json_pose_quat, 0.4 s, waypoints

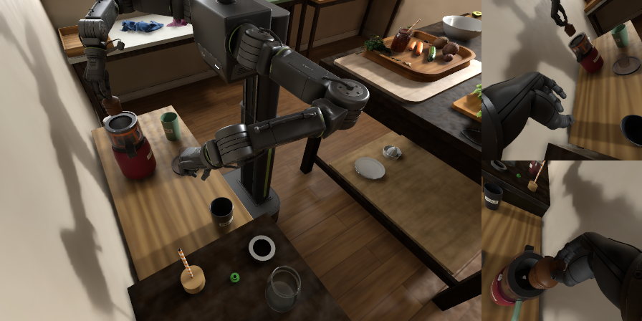R 493 -86 380, 0 2 -100, 51 86 2, 13, tips 13 24 104, 20 51 106, 5 50 105, -8 36 47, -18 35 43. L 373 399 369, 8 -11 -99, -56 81 -14, 21, tips 12 -16 104, 17 -61 105, 4 -38 98, -8 -34 55, -18 -33 50. Base. Camera 501 835 887, -35 -58 -73, -86 51 0
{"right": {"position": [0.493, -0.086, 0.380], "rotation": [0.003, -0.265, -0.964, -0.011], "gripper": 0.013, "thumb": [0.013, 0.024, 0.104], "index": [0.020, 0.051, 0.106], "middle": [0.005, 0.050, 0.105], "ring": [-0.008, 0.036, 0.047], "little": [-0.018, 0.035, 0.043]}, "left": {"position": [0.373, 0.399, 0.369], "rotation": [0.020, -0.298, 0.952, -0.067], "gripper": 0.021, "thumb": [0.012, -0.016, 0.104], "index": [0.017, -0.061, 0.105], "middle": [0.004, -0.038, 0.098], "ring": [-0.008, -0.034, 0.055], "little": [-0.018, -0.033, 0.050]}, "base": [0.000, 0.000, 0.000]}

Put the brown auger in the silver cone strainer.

{"right": {"position": [0.490, -0.071, 0.312], "rotation": [0.002, -0.258, -0.966, -0.014], "gripper": 0.000, "thumb": [0.016, 0.042, 0.098], "index": [0.018, 0.038, 0.102], "middle": [0.005, 0.043, 0.102], "ring": [-0.008, 0.035, 0.048], "little": [-0.018, 0.034, 0.043]}, "left": {"position": [0.373, 0.398, 0.369], "gripper": 0.020, "middle": [0.004, -0.037, 0.097]}, "base": [0.000, 0.000, 0.001]}
